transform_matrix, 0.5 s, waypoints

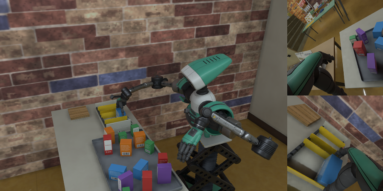R 534 -372 926, 2 0 -100, 18 -98 0, 96, tips 15 -9 123, 24 104 125, 6 103 125, -10 42 57, -22 41 51. L 300 402 1086, -1 1 -100, -87 -50 0, 96, tips 15 12 123, 21 -106 124, 4 -106 125, -13 -107 122, -28 -104 102. Base. Camera 723 1373 1914, -19 -88 -44, -98 21 0
right matrix: 0.984 0.178 0.020 0.534 0.178 -0.984 0.002 -0.372 0.020 0.001 -1.000 0.926; gripper: 0.096; thumb: 0.015 -0.009 0.123; index: 0.024 0.104 0.125; middle: 0.006 0.103 0.125; ring: -0.010 0.042 0.057; little: -0.022 0.041 0.051
left matrix: 0.500 -0.866 -0.009 0.300 -0.866 -0.500 0.013 0.402 -0.016 0.001 -1.000 1.086; gripper: 0.096; thumb: 0.015 0.012 0.123; index: 0.021 -0.106 0.124; middle: 0.004 -0.106 0.125; ring: -0.013 -0.107 0.122; little: -0.028 -0.104 0.102
base: 0.000 0.000 0.000

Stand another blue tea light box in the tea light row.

right matrix: 0.902 0.432 0.012 0.530 0.432 -0.902 0.004 -0.301 0.012 0.001 -1.000 0.959; thumb: 0.015 -0.012 0.123; index: 0.023 0.106 0.124; middle: 0.006 0.105 0.125; ring: -0.010 0.041 0.063; little: -0.021 0.040 0.058
left matrix: 0.500 -0.866 -0.009 0.299 -0.866 -0.500 0.013 0.402 -0.016 0.001 -1.000 1.086
